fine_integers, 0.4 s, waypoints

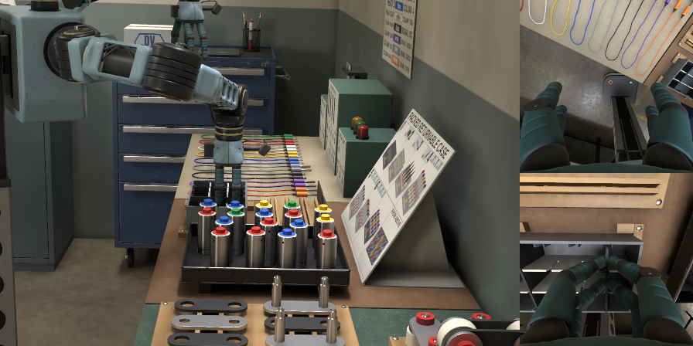R 374 -291 74, -1 0 -100, -41 -91 0, 0, tips 19 -6 131, 19 8 131, -19 7 131, -19 -7 131. L 465 173 337, 0 0 -100, 0 -100 0, 112, tips 19 66 131, 19 -66 131, -19 -66 131, -19 66 131. Base. Camera -364 -1911 603, 43 86 -26, 90 -44 3
37417,-29072,7392,30715,-6573,-85,0,1862,-572,13052,1857,764,13080,-1857,697,13089,-1857,-659,13066,46482,17297,33719,-31410,-13,30,11170,1857,6610,13105,1857,-6606,13105,-1857,-6606,13105,-1857,6614,13102,0,0,0

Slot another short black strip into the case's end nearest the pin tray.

37328,-29086,6022,30739,-6568,-41,0,1859,696,12382,1857,-1134,12012,-1857,-1270,12079,-1857,1056,12102,46449,17289,33732,-31426,-11,35,11170,1857,6610,13104,1857,-6606,13105,-1857,-6606,13105,-1857,6614,13101,-6,-16,-1
